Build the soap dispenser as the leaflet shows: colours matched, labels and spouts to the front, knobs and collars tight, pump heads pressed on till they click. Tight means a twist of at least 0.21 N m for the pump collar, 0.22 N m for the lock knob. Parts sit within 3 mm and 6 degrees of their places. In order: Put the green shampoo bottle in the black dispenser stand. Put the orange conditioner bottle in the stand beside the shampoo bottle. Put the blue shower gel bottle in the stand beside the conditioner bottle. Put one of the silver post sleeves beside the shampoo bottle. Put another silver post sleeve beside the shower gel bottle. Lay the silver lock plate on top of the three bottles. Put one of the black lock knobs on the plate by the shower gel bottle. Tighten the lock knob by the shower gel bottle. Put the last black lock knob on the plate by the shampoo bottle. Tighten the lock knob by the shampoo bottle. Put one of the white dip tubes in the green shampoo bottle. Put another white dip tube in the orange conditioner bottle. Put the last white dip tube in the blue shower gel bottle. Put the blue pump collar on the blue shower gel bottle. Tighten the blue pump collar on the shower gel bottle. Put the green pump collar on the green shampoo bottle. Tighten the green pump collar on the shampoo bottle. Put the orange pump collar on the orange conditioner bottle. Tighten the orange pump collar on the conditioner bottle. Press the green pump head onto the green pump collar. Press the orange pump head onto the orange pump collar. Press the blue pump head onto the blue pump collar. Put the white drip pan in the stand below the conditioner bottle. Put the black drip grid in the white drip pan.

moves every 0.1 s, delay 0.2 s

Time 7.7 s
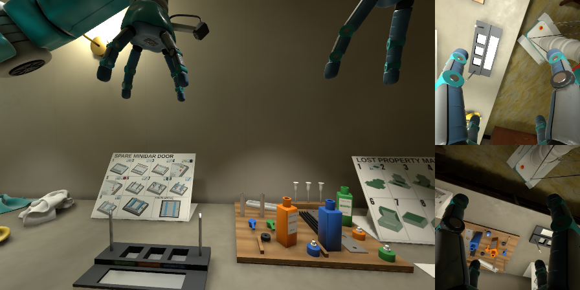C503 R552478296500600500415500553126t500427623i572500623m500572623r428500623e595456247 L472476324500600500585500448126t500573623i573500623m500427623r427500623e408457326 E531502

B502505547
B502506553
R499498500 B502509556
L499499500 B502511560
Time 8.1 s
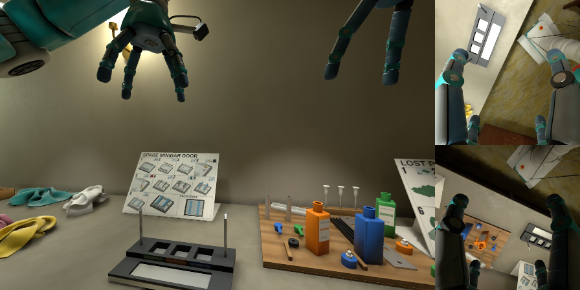C503 R552478296500600500415500553126t500427623i572500623m500572623r428500623e594456250 L471477324500600500585500448126t500573623i573500623m500427623r427500623e406457324 E531502

B502513563
B502515565
B502518567
R499499500 B502521569
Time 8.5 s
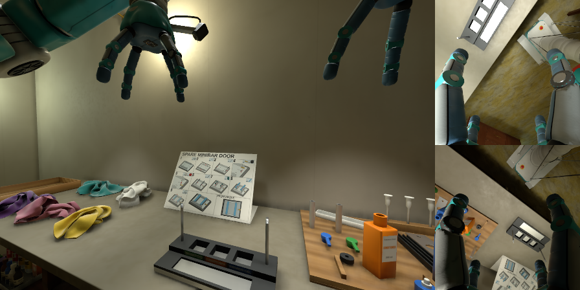C502 R552478296500600500415500553126t500427623i572500623m500572623r428500623e594456251 L471477324500600500585500448126t500573623i573500623m500427623r427500623e405457324 E531502

B502524570
L499498499 B502526570
B503529570
B504532570
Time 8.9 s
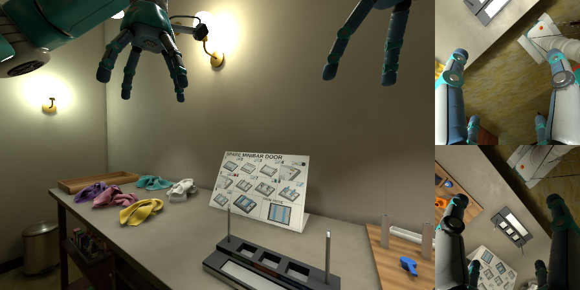C503 R552478296500600500415500553126t500427623i572500623m500572623r428500623e594456251 L471477324500600500585500448126t500573623i573500623m500427623r427500623e404457323 E531502

B506535570
L499499500 B508538567
R499498499 B510541561
B510543557
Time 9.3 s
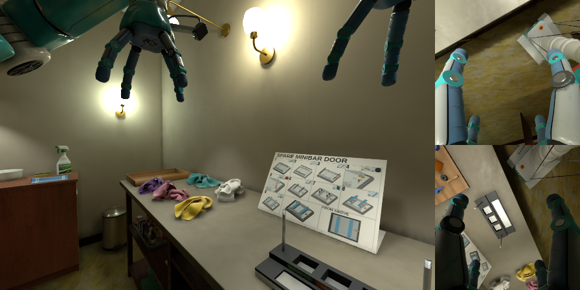C503 R552478296500600500415500553126t500427623i572500623m500572623r428500623e595456248 L471477324500600500585500448126t500573623i573500623m500427623r427500623e407457326 E531502

B510545554
B510547549
B510549545
B509551540
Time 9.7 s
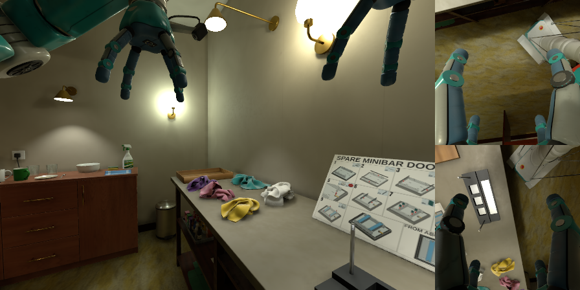C502 R552478296500600500415500553126t500427623i572500623m500572623r428500623e595456248 L471477324500600500585500448126t500573623i573500623m500427623r427500623e407457326 E531502

B508553535
L500498500 B507555528
B506557523
B505558517
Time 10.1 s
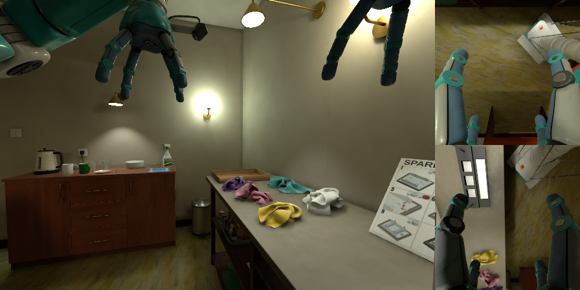C503 R552478296500600500415500553126t500427623i572500623m500572623r428500623e594456248 L471477324500600500585500448126t500573623i573500623m500427623r427500623e407457326 E531502

B504560511
R500498499 B503561504
R500498498 B502562497
L500498498 B501563490
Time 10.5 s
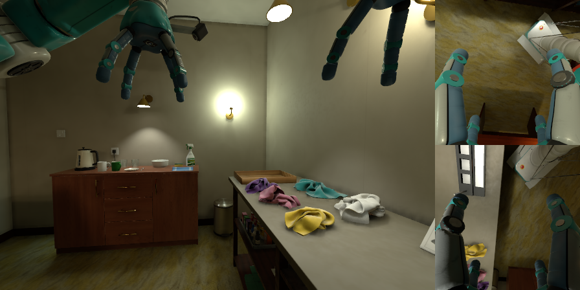C503 R552478296500600500415500553126t500427623i572500623m500572623r428500623e594456248 L471477325500600500585500448126t500573623i573500623m500427623r427500623e407457326 E531502

hold
hold
hold
hold
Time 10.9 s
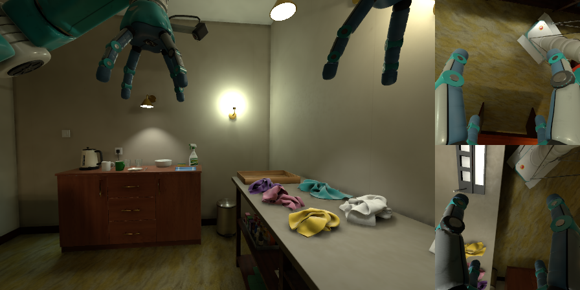C503 R552478296500600500415500553126t500427623i572500623m500572623r428500623e594456247 L471477324500600500585500448126t500573623i573500623m500427623r427500623e407457326 E531502

hold
hold
hold
hold
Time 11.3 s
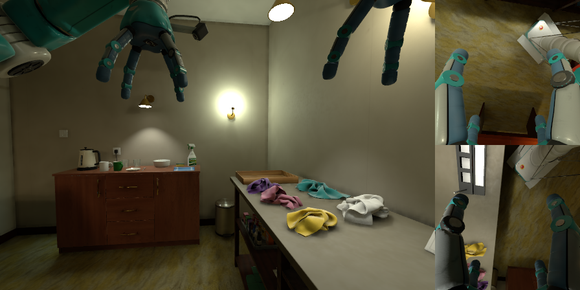C503 R552478296500600500415500553126t500427623i572500623m500572623r428500623e595456247 L471476324500600500585500448126t500573623i573500623m500427623r427500623e408457326 E531502

hold
hold
B500500503 E498501
R498498499 L498498498 E483505
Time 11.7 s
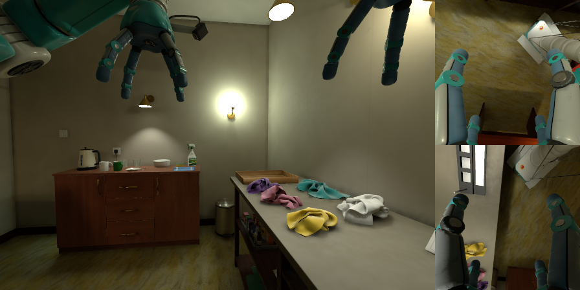C503 R552478296500600500415500553126t500427623i572500623m500572623r428500623e594456247 L471477324500600500585500448126t500573623i573500623m500427623r427500623e407457325 E531502

R498499501500499500500 L498499500500499500500 E457511
R499500503 L497500500 E425520
R499498498 L498498498 E395528
L501497497 E370535
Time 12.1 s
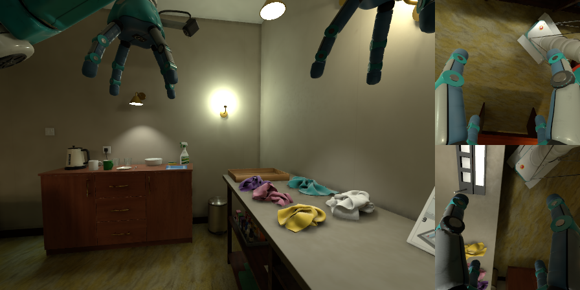C504 R547478300500600500411500546126t500427623i572500623m500572623r428500623e593455254 L465476322500600500589500454126t500573623i573500623m500427623r427500623e401457319 E528503

R502498498500501500500 L502499500500501500500 E354540
L501500502 E348542
E352540
E366536
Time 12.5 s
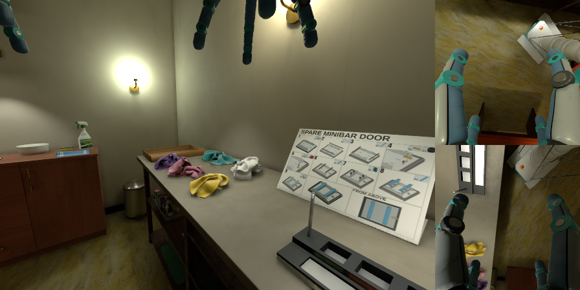C511 R505474313500600500400500497126t500427623i572500623m500572623r428500623e568452296 L423473292500600500600500504126t500573623i573500623m500427623r427500623e369453259 E498511

E389530
E419522
hold
hold
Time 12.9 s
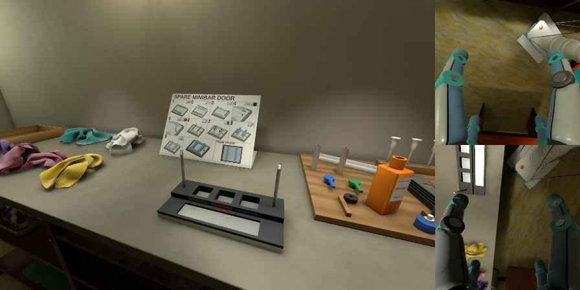C521 R456470301500600500419500441126t500427623i572500623m500572623r428500623e517449323 L399469237500600500580500560126t500573623i573500623m500427623r427500623e374450179 E464521

hold
hold
hold
hold
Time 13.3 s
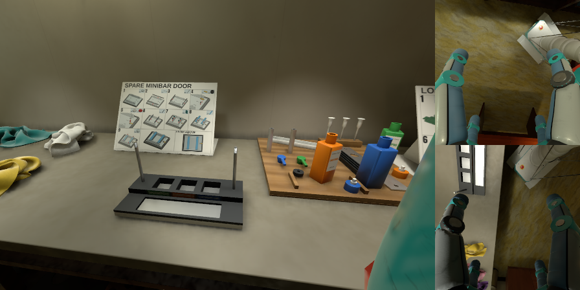C523 R445470293500600500429500429126t500427623i572500623m500572623r428500623e502448324 L399468221500600500570500571126t500573623i573500623m500427623r427500623e384449160 E455523

hold
R513502505500503500500t500505500i495500500m500495500r505500500e514496511
R527506511500506500500t500512500i488500500m500488500r512500500e530490522
R540509517500509501500t500511500i489500500m500489500r511500500e546483528
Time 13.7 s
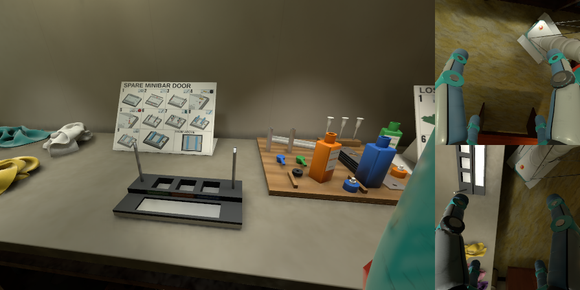C523 R445470293500600500429500429126t500428623i572500623m500572623r428500623e502447324 L399468221500600500570500572126t500573623i573500623m500427623r427500623e384449159 E454523

R549512520500512500500t500509499i490500499m500490499r510500499e555485529
R553513522500513500500t500506499i490500499m500490499r510500499e557496528 L501498499
R553514523500513500500t500505500i489500500m500489500r511500500e555506525
R554514523500513499500t500505500i488500500m500488500r512500500e556508520
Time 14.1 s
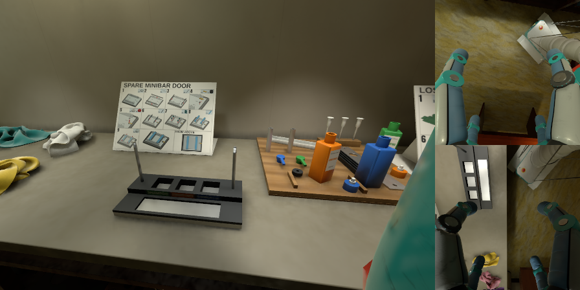C523 R463475301500600500419500441104t500441623i558500623m500558623r442500623e520442335 L399468221500600500570500572126t500573623i573500623m500427623r427500623e384449159 E454523

R554513523500513499500t500506500i488500500m500488500r512500500
R553513523500513500500t500508500i488500500m500488500r512500500
R553514523500513500500t500509500i488500500m500488500r512500500
R553514523500513499500t500509500i488500500m500488500r512500500
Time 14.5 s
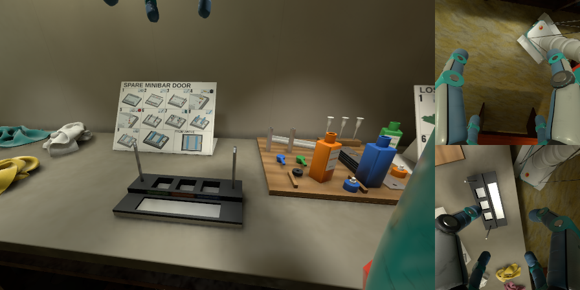C523 R487482312500600500409500458083t500448623i544500623m500545623r456500623e545445344 L399468221500600500570500572126t500573623i573500623m500427623r427500623e384449159 E454523

R553514523500513499500t500508500i488500500m500488500r512500500
R553513522500513500500t500512500i495500500m500495500r505500500
R554513522500513500500t500512500i495500500m500495500r505500500
R554513523500513500500t500512500
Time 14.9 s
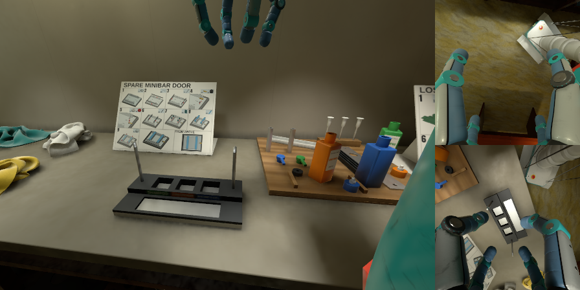C523 R510489322500600500403500477059t500459623i531500623m500531623r469500623e574448343 L399468221500600500570500572126t500573623i573500623m500427623r427500623e384449159 E454523

R553514523500513499500t500505498i487500496m500487496r513500496
R553514523500513499500t500502500i499500500m500499500r501500500
R553513523500513500500t500506498i492500497m500492497r508500497
R553513523500513500500t500514495i484500493m500484493r516500493e533492453
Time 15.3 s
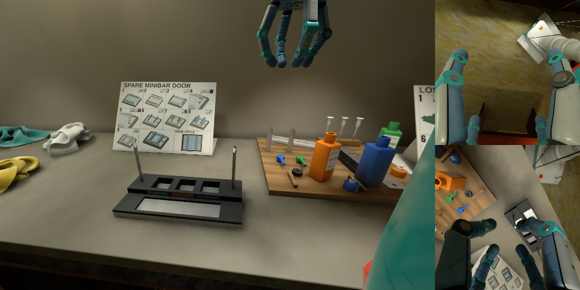C523 R533496332500600500400500497039t500471622i524500622m500524622r476500622e603447328 L399468221500600500570500572126t500573623i573500623m500427623r427500623e384449159 E454523

R553514523500514500500t500500501i501500500m500501500r499500500e525495459
R553514523501514500500i509500503m500509503r491500503
R554514523501513499500
R553513523500513499500
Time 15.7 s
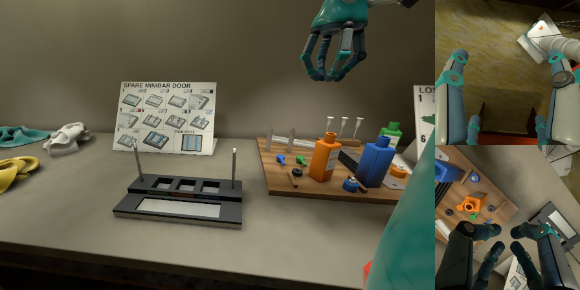C523 R557503342499600499402499517027t500477621i517500620m500517620r483500620e618443307 L399468221500600500570500572126t500573623i573500623m500427623r427500623e384449159 E454523

R553513523500513500500
R553514523500513500500
R553514523500513500500e503502494
R552514523500513500500e502504500
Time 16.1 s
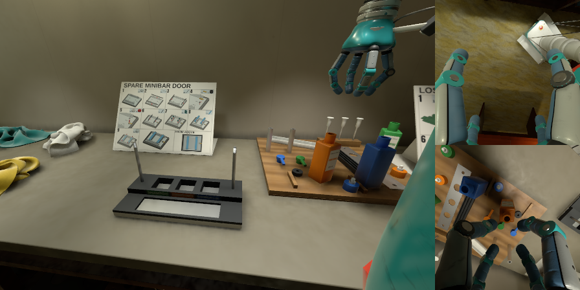C523 R580509352499600500407499536041t500472623i527500623m500527623r473500623e622440296 L399468221500600500570500572126t500573623i573500623m500427623r427500623e384449159 E454523

R552514523501513499500e500503504
R553514523501513499500e499504509
R553514523500513500500e498507514
R552514523500513500500
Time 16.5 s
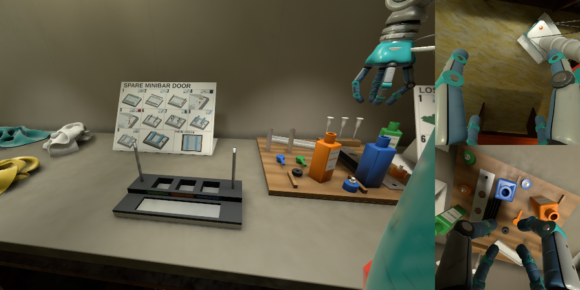C523 R603516362500600500416500554042t500472623i527500623m500527623r473500623e622441295 L399468221500600500570500572126t500573623i573500623m500427623r427500623e384449159 E454523

R552514523500513500500
R551513523501513500500
R549513521501512499500
R540510517500510499500
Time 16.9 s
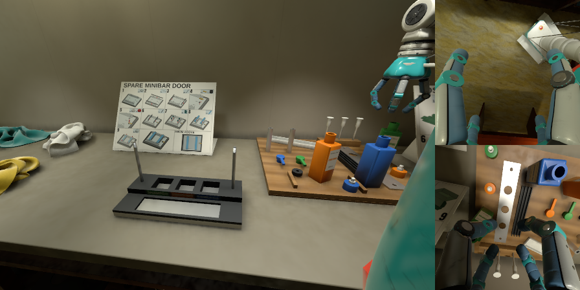C523 R626523372499600499428499570042t500472623i527500623m500527623r473500623e621445303 L399468221500600500570500572126t500573623i573500623m500427623r427500623e384449159 E454523

R529506513500507500500
R515502507501504500500
hold
hold
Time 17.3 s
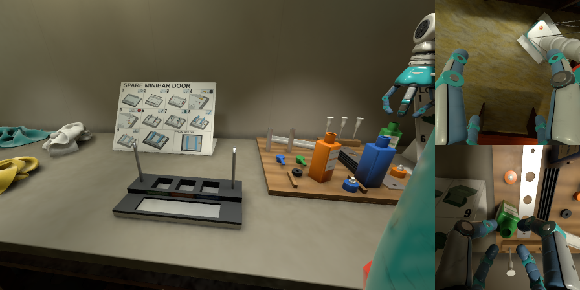C523 R642527379499600500438500578042t500472623i527500623m500527623r473500623e615450316 L399468221500600500570500572126t500573623i573500623m500427623r427500623e384449159 E454523

R501498499
R501500500
R500506503
R499512506
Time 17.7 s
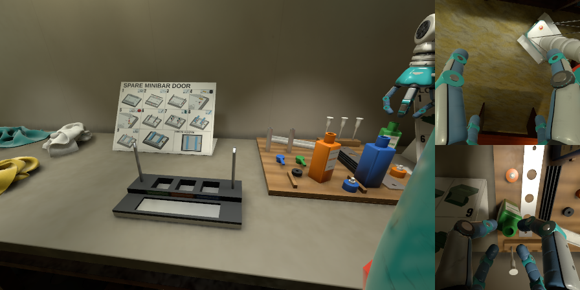C523 R642528379499600500439499579042t500472623i527500623m500527623r473500623e615451316 L399468221500600500570500572126t500573623i573500623m500427623r427500623e384449159 E454523

R498516506
R500516503
R500513501
R500510500
